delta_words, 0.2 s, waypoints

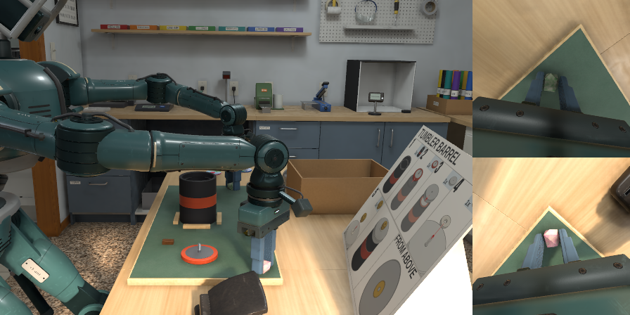R 55 379 734, -1 100 0, -56 -1 -83, 28. L -5 381 1224, 0 100 0, 60 -1 -80, 26. Base. Camera 408, 0 24 97, 100 -1 0

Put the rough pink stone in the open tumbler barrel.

R right 0 close 13 L right 0 tipaway 0 close 11 B500500500
